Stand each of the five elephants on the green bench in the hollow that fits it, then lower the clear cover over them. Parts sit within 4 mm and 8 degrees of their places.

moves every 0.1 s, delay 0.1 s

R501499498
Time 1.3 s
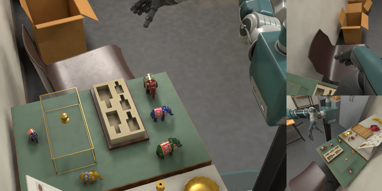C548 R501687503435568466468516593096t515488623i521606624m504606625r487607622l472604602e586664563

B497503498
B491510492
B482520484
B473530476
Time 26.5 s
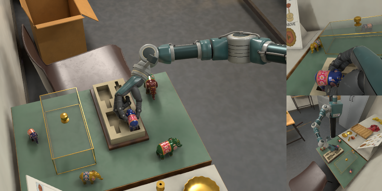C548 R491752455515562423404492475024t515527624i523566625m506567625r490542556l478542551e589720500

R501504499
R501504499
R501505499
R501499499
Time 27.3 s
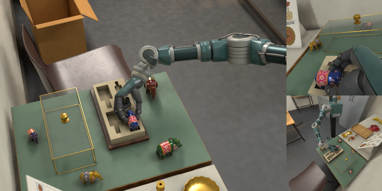C548 R491754455515562423404492474024t515527624i523566625m506566625r490542556l478542551e588721499

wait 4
R501500499
R501502499
R501503499
R501499499
hold
hold
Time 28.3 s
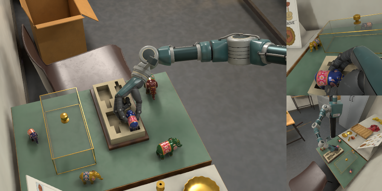C548 R491754455515562423404492474024t515527624i523566625m506567625r490542556l478542551e588721499

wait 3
Rt502511497i500495498m499496498
Rt501505499i500498499m500498499
Rt500499500i500501500m501500500
Rm500501500
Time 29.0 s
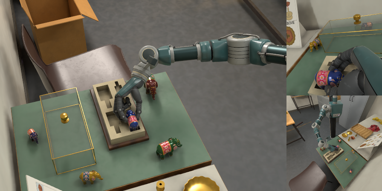C548 R491754455515562423404492474026t515526624i524567625m506567625r490542556l478542551e588721499

Rt500499500i500502500m500502500
R501499499t500498500i500503500m500503500
Rt500496500i500504500m500504500
Rt500495500i500504501m500506501r500500503l500499501
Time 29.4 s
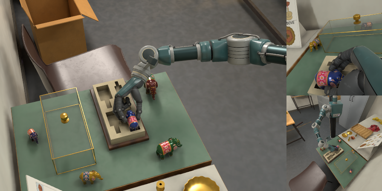C548 R491754455515562423404492474032t515524624i524570625m506570625r490542556l478542551e588721499

Ri500503500m500504500r500499504l501497503
Ri500502500m500502500r500498507l501498505
Rr500500504l501499503
R501496499r500500503l500500502
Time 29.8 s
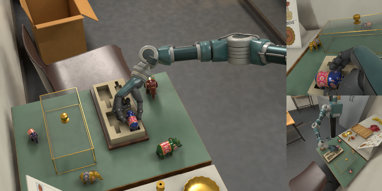C548 R491754455515562423404492474038t514520624i524573625m506574625r490541562l479539556e588721499

R501491499r500500502l500500502
R501485499r500500502
R501481499r500500502l501500502
R501485499l501500502
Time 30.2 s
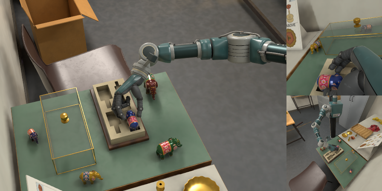C548 R491748455515562423404492474039t514520624i524573625m506574625r490541564l478539558e589719500

R501493499r500499501
Rr500499501l500500501
hold
hold
R501496499
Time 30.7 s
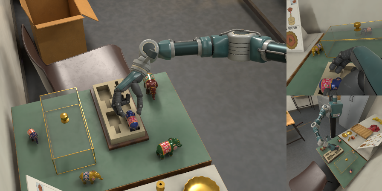C548 R491747455515562423404492474039t514520624i524573625m506574625r490540566l479539560e589718501

R501490499e499491499
R501482499e499482499
R501475499e499477500
R501476499e499479500
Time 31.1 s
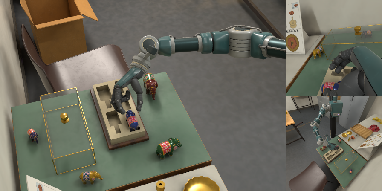C548 R491740455515562423404492474039t514520624i524573625m506574625r490540566l479539560e589712501

R501480499e499483499
R501482499e499484498
R501483499e499484498
R501483499e499484498
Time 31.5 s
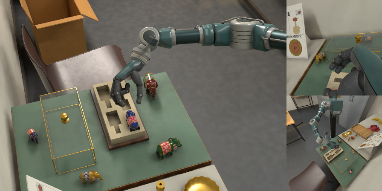C548 R491732455515562423404492474039t514520624i524573625m506574625r490540566l479539560e589704501

R501483498e499484498
R501483498e499483498
R502488499e499485497
Re499492497
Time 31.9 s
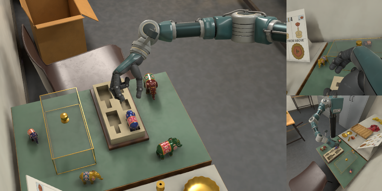C548 R491725455515562423404492474039t514520624i524573625m506574625r490540566l479539560e589697501

R501499499
hold
hold
hold
B500499501
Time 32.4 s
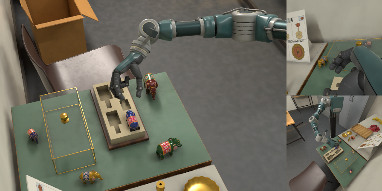C548 R491725455516562423404492474039t514520624i524573625m506574625r490540566l479539560e589697501

B500496505
B499492512
B498487519
B498481526
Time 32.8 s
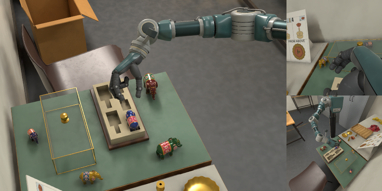C548 R490725454517562423404492472039t514520624i524573625m506574625r490540566l479539560e586697502

B498476533
B498472540
B498468545
B498464551
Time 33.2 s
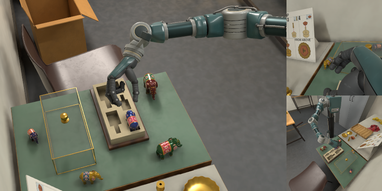C548 R488725447525562426408492462039t514520624i524573625m506574625r490540566l479539560e577697505

B498460556
B498457561
B497454564
B497452568
